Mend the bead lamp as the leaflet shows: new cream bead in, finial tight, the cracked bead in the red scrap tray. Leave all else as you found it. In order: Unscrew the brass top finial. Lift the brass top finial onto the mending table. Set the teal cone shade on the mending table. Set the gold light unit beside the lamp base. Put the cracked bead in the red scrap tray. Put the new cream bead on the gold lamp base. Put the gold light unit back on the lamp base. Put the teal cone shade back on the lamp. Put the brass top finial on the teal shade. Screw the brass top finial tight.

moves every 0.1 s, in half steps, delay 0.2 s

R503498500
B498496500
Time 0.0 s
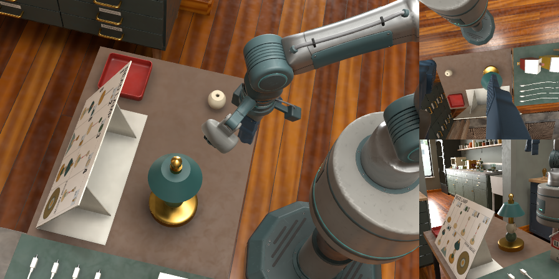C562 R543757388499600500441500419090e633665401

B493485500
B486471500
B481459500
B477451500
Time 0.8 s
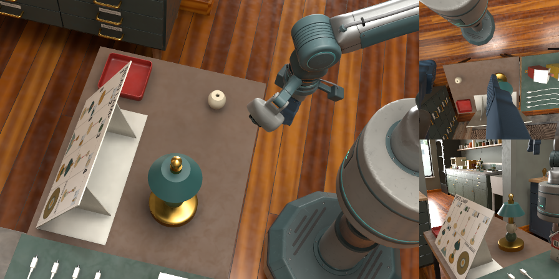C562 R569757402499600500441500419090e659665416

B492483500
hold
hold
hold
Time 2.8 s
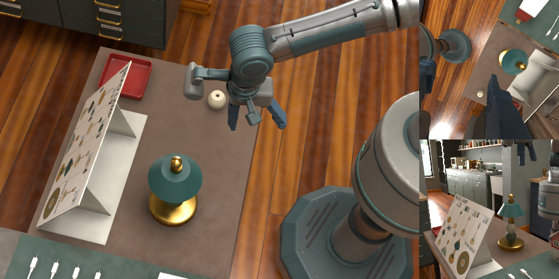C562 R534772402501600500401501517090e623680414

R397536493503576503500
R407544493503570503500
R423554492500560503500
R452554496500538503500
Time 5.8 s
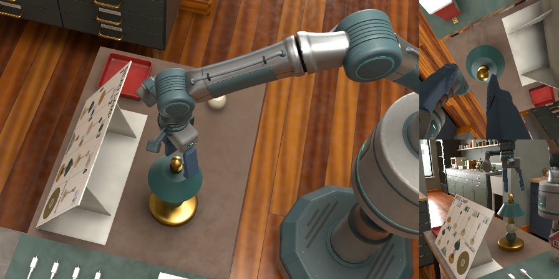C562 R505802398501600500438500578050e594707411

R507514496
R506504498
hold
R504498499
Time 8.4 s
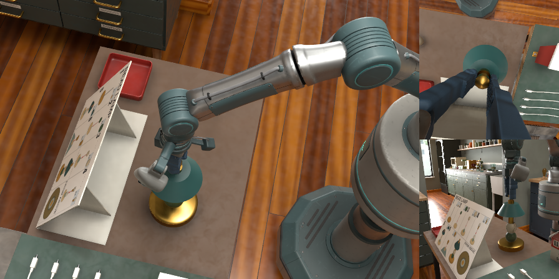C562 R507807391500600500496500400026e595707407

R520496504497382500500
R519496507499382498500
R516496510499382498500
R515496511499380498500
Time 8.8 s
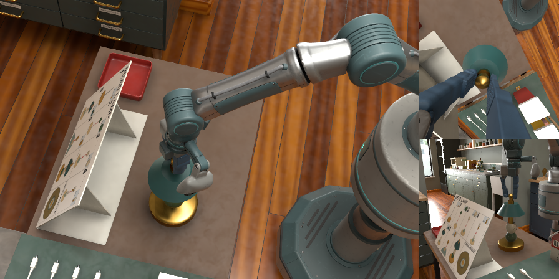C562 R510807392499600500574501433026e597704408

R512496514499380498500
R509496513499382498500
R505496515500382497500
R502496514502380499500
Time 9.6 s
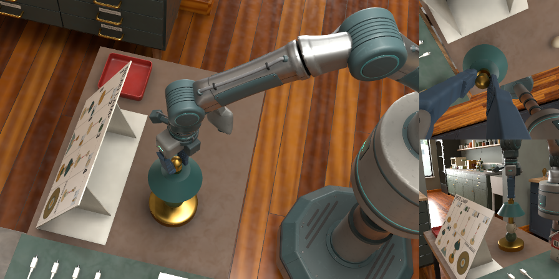C562 R510807397500600500563500578026e596704410

R500498503501464502500
R504498502500488500500
R503496500
R503496500500506500500
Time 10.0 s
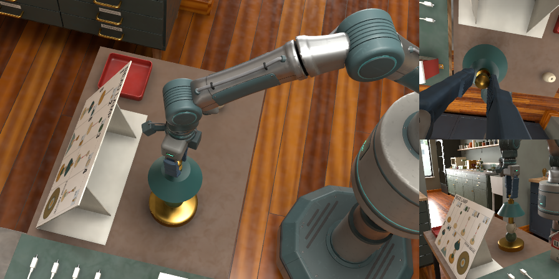C562 R509807398501600500535500594037e596705410

R506496500501526502500
R508496501501550502500
R513496497500580500500
R515498493500606500500
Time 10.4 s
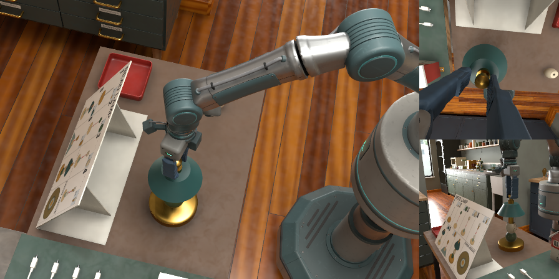C562 R510807398500600501552499586037e596704410

R512496490500616500500
R510496487500618500500
R505496485502618499500
R501498483502618499500
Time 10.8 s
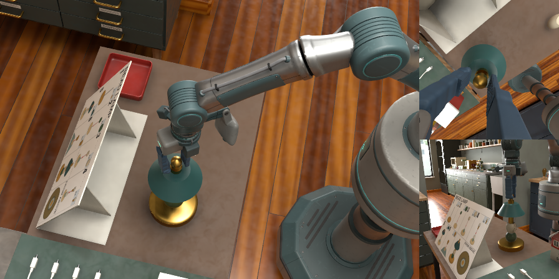C562 R512807395500600500599500510037e598703410

R499498483500618500500
R497498487500618500500
R494496490500618500500
R489496491500618500500
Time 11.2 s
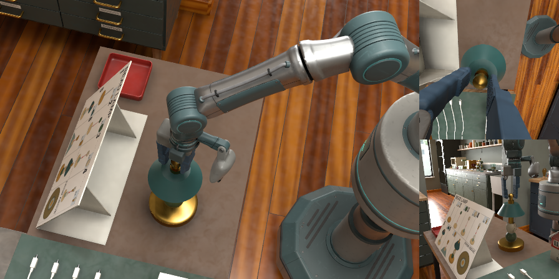C562 R511807392500600500579500439037e597704408

R488496495500618500500
R487498498503618500500
R488498502503618500500
R487496503501618502500
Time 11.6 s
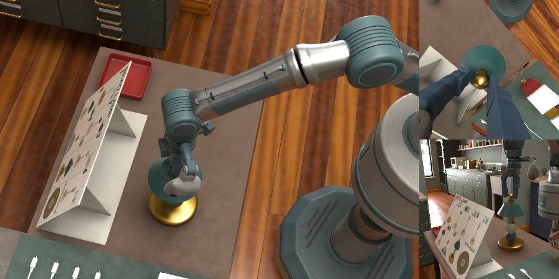C562 R508807391501600500504500400037e595707407

R489496509500618500500
R491496511500618500500
R493498514501618502500
R496496514501618502500
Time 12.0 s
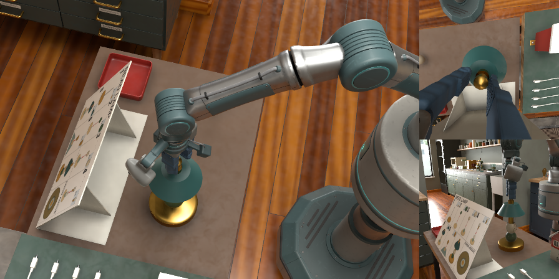C562 R505807392501600500426500433037e593709408

R500496516501618502500
R503496516503616500500
R507498515502616499500
R510498512500614500500
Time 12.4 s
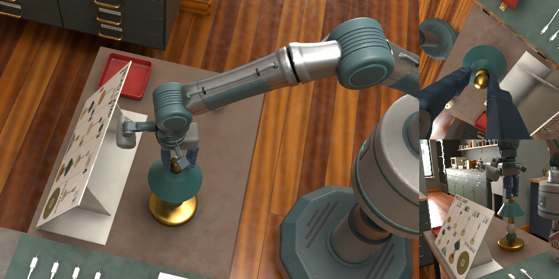C562 R504807395500600500401500513037e593709409

R513496510501594502500
R512494505503568500484
R508496501502536499500
hold
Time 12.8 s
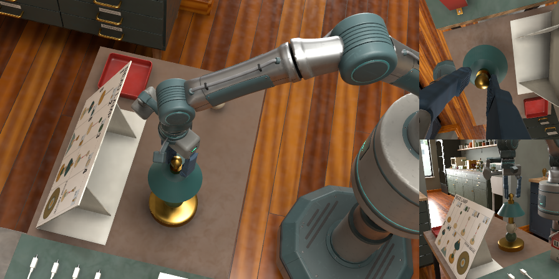C562 R506807397500600500435499576037e594707410

hold
R504498499500500500500
hold
hold
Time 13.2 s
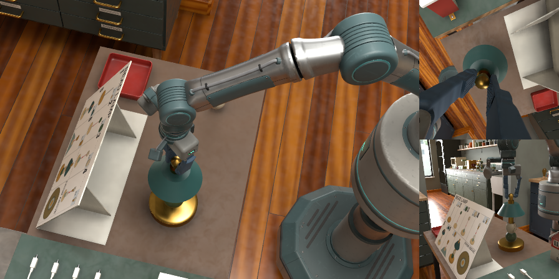C562 R506807397500600501437499578026e594707410

hold
R503498497499474498500
R500498494499446498500
R499498493497416500500
R499498490498394501500
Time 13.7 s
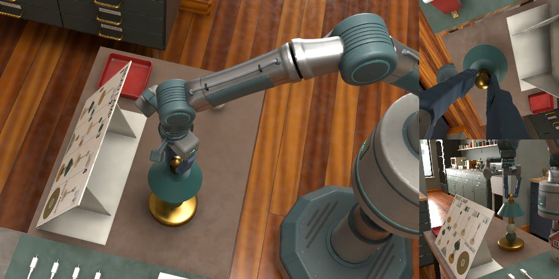C562 R505807397500600501424500565026e594708410

R502498487498384501500
R504498486497382500500
R507498486497380500500
R510498487497380500500
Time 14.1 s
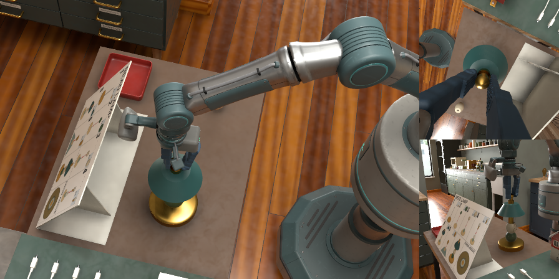C562 R505807394500600501401500489026e593709409

R514496488497380500500
R515496490497380500500
R518496493497382500500
R519496494497382500500
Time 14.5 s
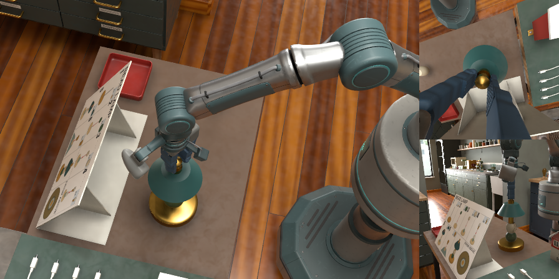C562 R506807392500600501445500417026e594708408

R520496499497380500500
R520496502497380500500
R520496504499382498500
R519496507499382498500
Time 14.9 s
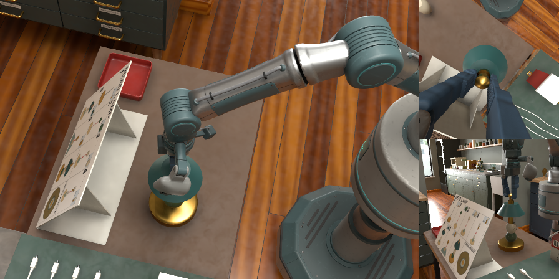C562 R509807392499600500529500404026e596705407

R516496510499382498500
R515496511499380498500
R512496514499380498500
R509498513499382498500
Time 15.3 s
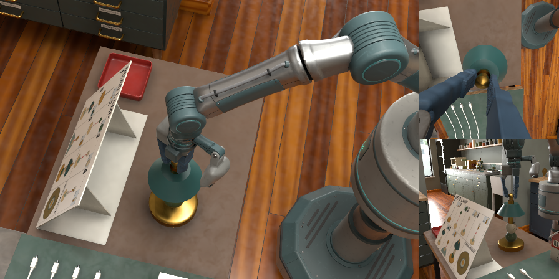C562 R511807393499600500592501460026e597703409

R505498515502382499500
R502498514502380499500
R499498514500380500500
R496498511500384500500
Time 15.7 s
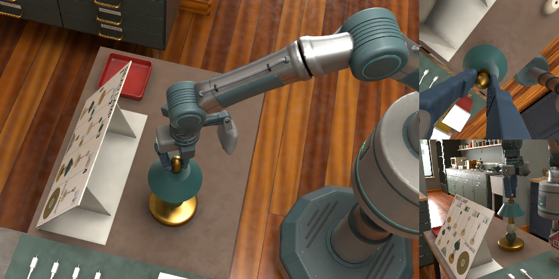C562 R511807396500600500590500544026e597704410

R497498508501404502500
R498498504501432502511
R500498503500462500500
hold
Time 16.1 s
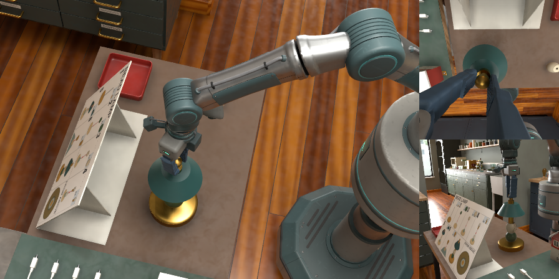C562 R509807398501600500541500591028e596705410

R501496502
R503496500500504503500
R506496500501524502500
R511496501500550500500
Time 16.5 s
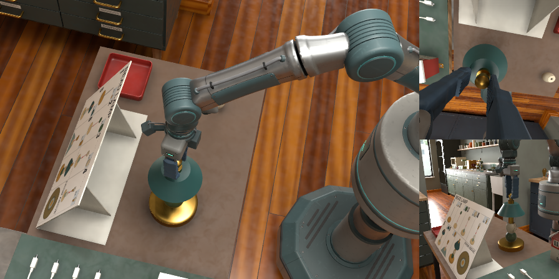C562 R509807398500600500536500593037e596705410

R515496495500582500500
R515496493500606500500
R511496488502616499500
R510498487502618499500
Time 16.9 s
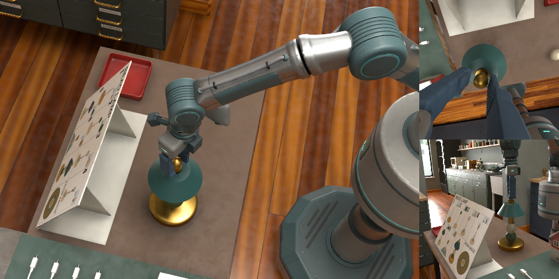C562 R511807397500600500579500561037e597703410

R505498485502618499500
R503496485500618500500
R500496484500618500500
R497498487500618500500
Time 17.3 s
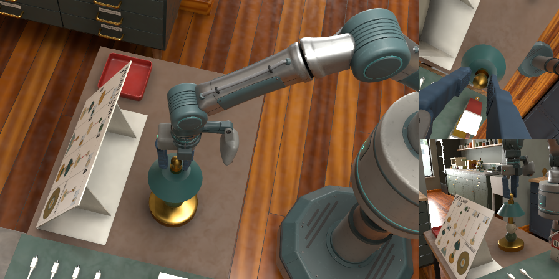C562 R512807394501600500598500478037e597703409

R492498488501618502500
R489496491501618502500
R489496493500618500500
R487498498500618500500
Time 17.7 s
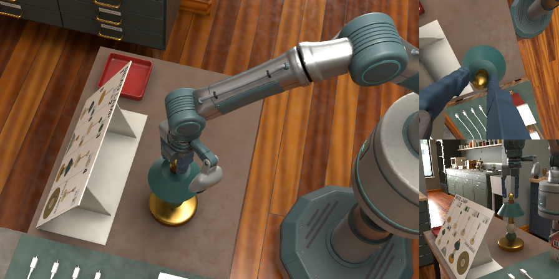C562 R510807391500600500546500411037e596705407

R487498503500618500500
R488496505500618500500
R489496509500618500500
R491496511503618500500
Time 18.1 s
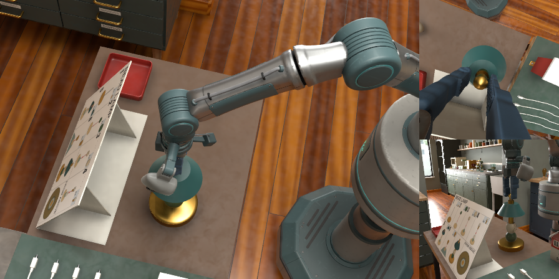C562 R506807391500600499451500413037e594708407

R493498514503618500500
R496496514501618502500
R500496516501618502500
R503496516501618502500
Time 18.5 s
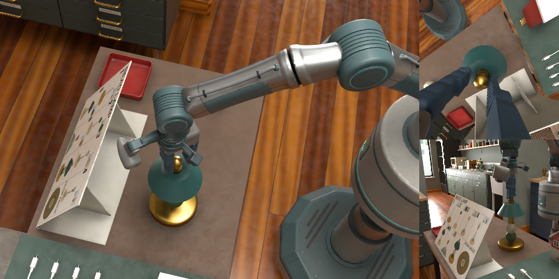C562 R504807394500600500404500471037e593710408

R507498515500618500500
R510496512500614500500
R512496508502592499500
R511496504502566499484
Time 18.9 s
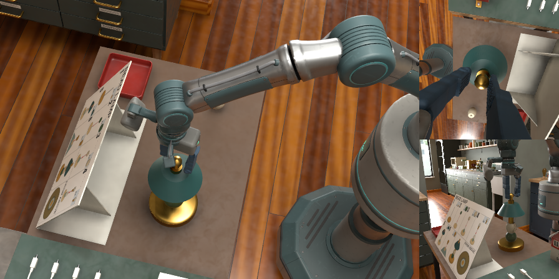C562 R505807397500600499416500554037e593708410

R510498502502536499500
hold
hold
hold
